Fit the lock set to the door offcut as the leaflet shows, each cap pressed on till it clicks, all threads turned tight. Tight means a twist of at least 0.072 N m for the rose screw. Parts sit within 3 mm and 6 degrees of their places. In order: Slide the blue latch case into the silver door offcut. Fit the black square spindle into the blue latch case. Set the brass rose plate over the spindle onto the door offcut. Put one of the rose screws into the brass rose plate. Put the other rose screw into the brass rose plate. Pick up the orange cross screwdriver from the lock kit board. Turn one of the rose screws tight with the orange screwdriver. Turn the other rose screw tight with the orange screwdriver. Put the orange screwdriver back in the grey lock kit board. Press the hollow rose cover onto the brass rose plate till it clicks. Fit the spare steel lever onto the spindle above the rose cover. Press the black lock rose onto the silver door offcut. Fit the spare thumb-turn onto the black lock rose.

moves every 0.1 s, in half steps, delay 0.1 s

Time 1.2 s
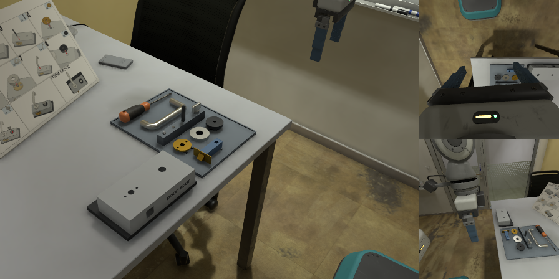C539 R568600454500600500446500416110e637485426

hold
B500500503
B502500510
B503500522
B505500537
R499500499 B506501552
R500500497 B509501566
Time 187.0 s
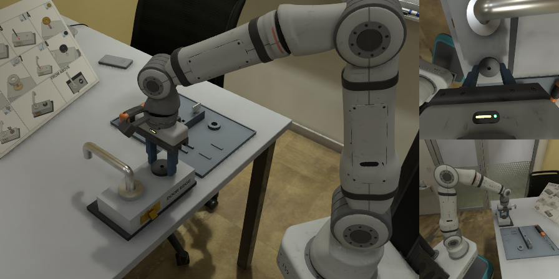C539 R482660418500600500421500561048e563562396

R500524500
R500526500
hold
hold
R500524500
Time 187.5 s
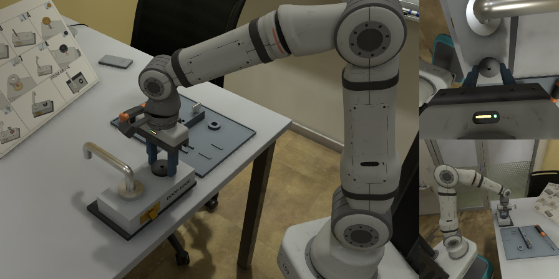C539 R482660418499600500421499561048e563562396

hold
R500522500
R500518500
R500514500
R500508500
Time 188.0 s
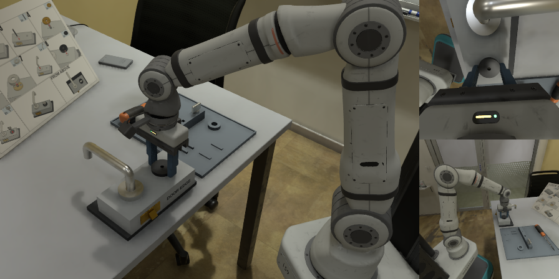C539 R482661418499600500421500561048e563562396

R500504500
R500500500
R500496500
hold
hold
R500500500500500500500
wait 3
R500500500500500500511
hold
hold
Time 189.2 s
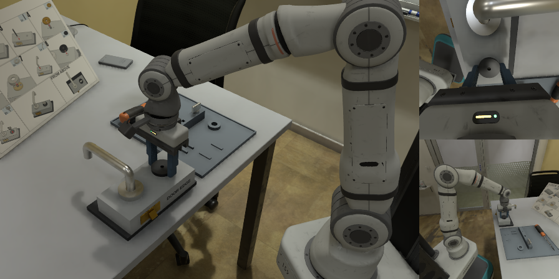C539 R482661418499600500421499561050e563562396

hold
R500498500
R500488500
R501474501499500499500
R505462514
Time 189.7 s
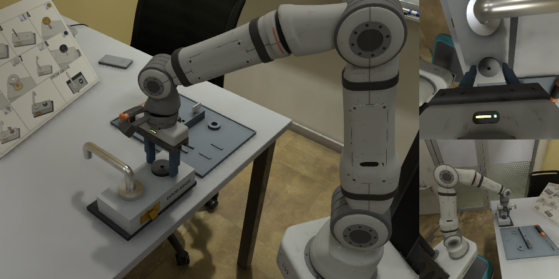C539 R482659418499600500421499561059e564562396

R509458535500500500465
R519462566
R526474592
R531484609
R532490614
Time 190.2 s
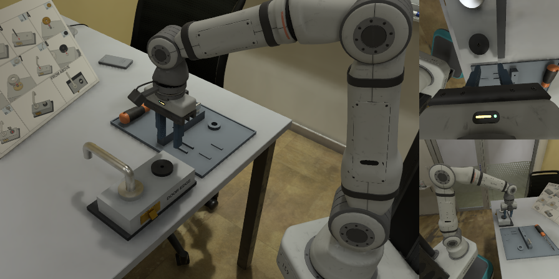C539 R486650433499600499421500561034e567561397

R532496614
R532502614
R532508614
R531512612
R531518609
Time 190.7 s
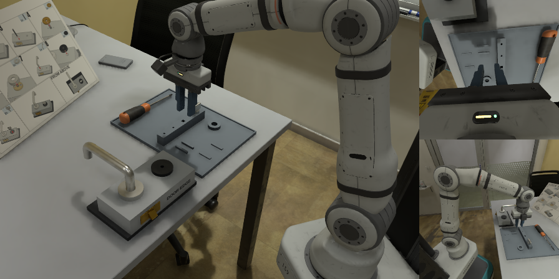C539 R493650463499600499421500561024e564563407

R530522605
R522522582
R514520552
R507512523
R502504509501500499500
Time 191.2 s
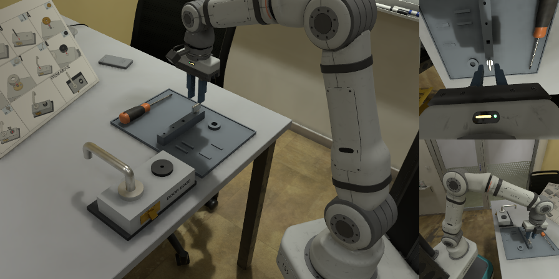C539 R499655483500600499421500561024e559567418

hold
R499500499
hold
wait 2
R500508500500500500494
R500516500
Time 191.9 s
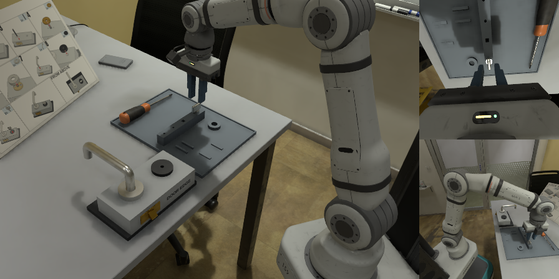C539 R499655484500600500421500561024e559568419

R501526501
R501532501
R501532499
R500526500
R500516500
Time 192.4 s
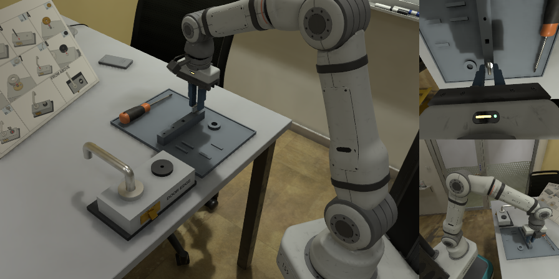C539 R499663484500600500421500561018e558568421

R500508500
R500504500
hold
R500500500500500500482
hold
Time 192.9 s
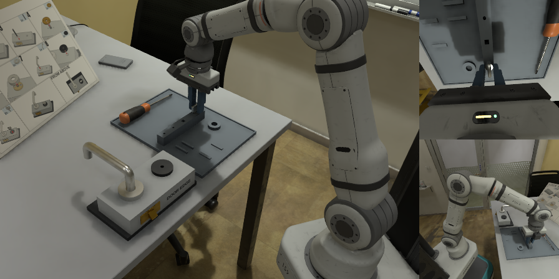C539 R499664484500600500421500561018e557569421

hold
hold
hold
hold
R500490500
R500476500
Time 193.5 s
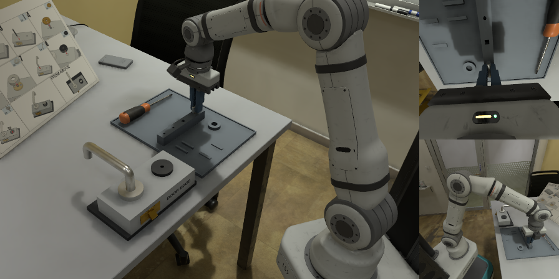C539 R499664484500600500421500561007e557569421

R500460500
R499448499
R494446481
R488450460
R481458428
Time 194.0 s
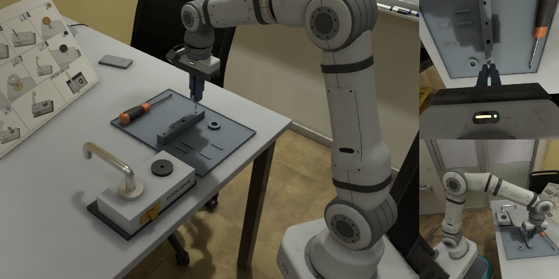C539 R498653481500600500421500561007e560567418

R473466404
R468470389
R468476386
R468482386
R468488386
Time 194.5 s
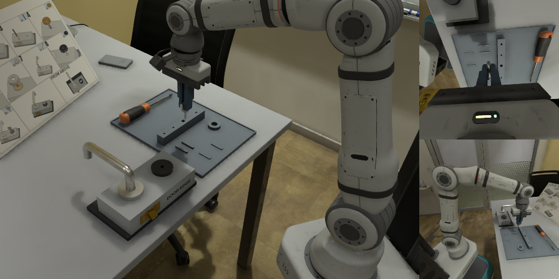C539 R492645456500600501421500561007e565563405

R467494385
R467500385
R468506389
R472510399
R479514425
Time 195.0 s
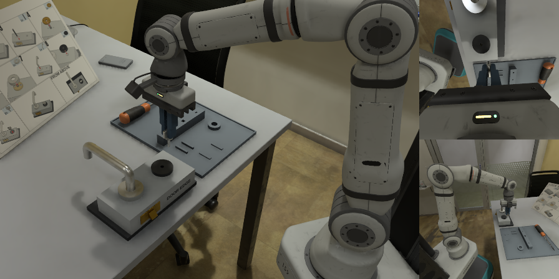C539 R484645426500600501421500561007e568561396

R487514455
R494510481
hold
hold
hold
hold
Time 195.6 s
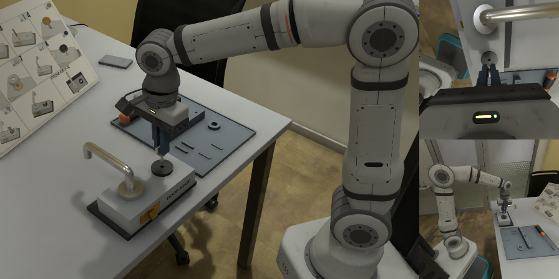C539 R482647418500600500421500561007e568561394

R500500500
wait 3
R500500500
R500504500
R500508500
R500510500
R500512500
R500512500
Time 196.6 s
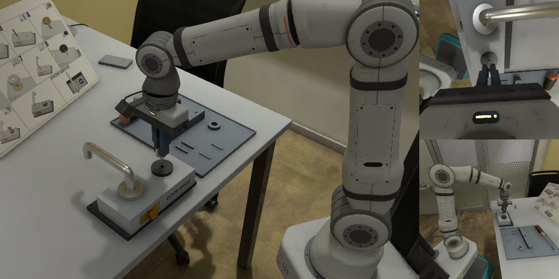C539 R482649418500600500421500561007e567561395

R500512500
R501510501
R501512501
R500512500
R500510500
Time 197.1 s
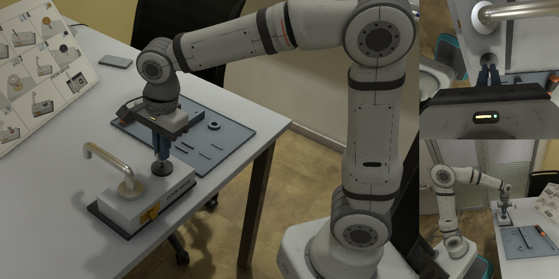C539 R482652418500600500421500561007e566561395

R500510500
R500510500
R500512500
R500512500
R500512500
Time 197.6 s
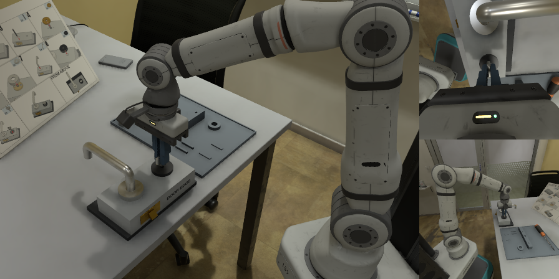C539 R482655418500600500421500561007e565562395

R500510500
R500508500
R500500500
hold
hold
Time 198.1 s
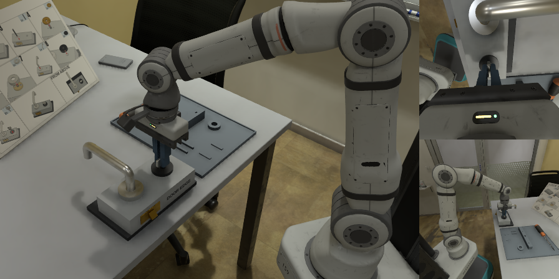C539 R482656418500600500421500561007e565562395

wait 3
R500504500
R500508500
R500512500
R500518500
R500522500
R500526500
hold
hold
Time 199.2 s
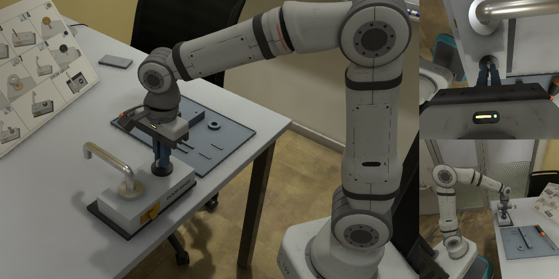C539 R482656418499600500421499561007e565561395

R500528500
R500530500
R500532500
R500532500
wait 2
R500526500
R500522500
R500514500
R500508500
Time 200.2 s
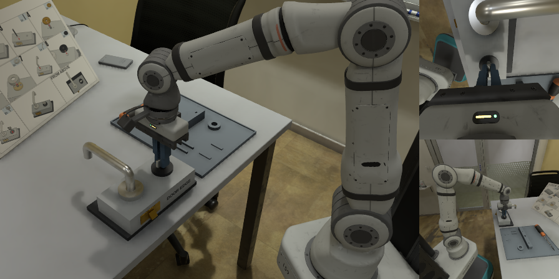C539 R482657418500600500421500561007e564562395

R500502500
R500498500
R500496500
hold
hold
R500500500
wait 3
R500500500500500500513
hold
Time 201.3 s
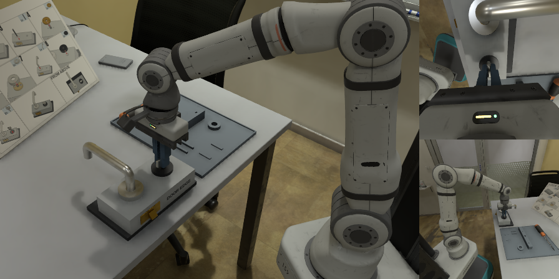C539 R482657418500600500421500561007e565562395

hold
hold
R500494500
R500482500
R501462501
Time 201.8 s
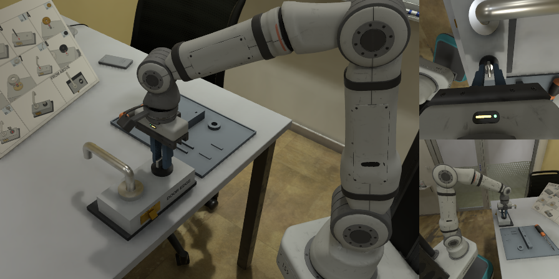C539 R482656418500600500421500561020e565562395

R503436503
R504414504500500500540
R507396507
R507398510
R505418509
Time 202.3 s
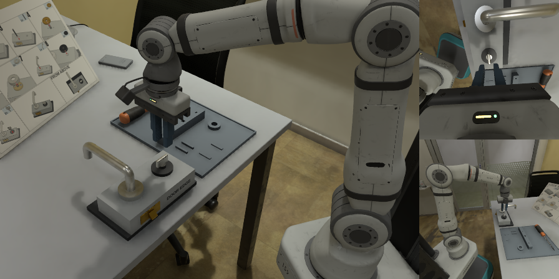C539 R482638419500600500421500561024e570560394

R504448504
R503476503
R501494501
hold
hold
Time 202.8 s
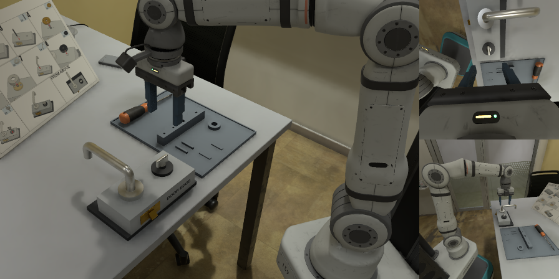C539 R483626420500600500421500561060e572560394

hold
hold
hold
hold
hold
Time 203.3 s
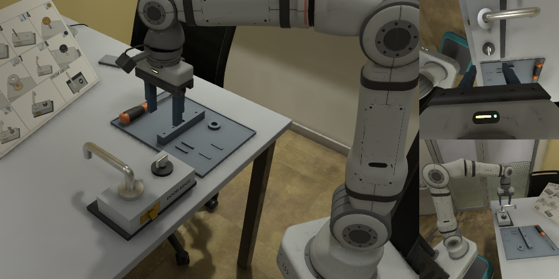C539 R483626420500600500421500561060e572560394

hold
hold
hold
hold
hold
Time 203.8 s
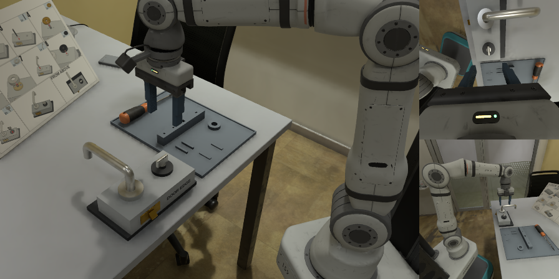C539 R483626420500600500421500561060e572560394

done
